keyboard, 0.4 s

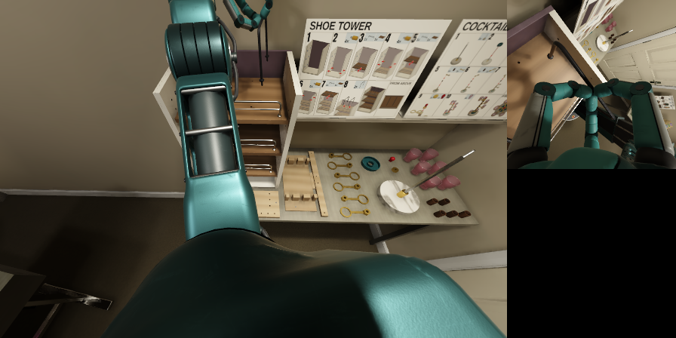R 21 142 531, 68 73 -8, 24 -33 -91, 3, tips 0 -9 137, 11 7 137, -6 4 137. Base. Head -23 56. Camera 779, 0 83 56, 100 0 0

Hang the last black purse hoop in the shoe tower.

> a23 f60 w29 i1 q7 j3 x3
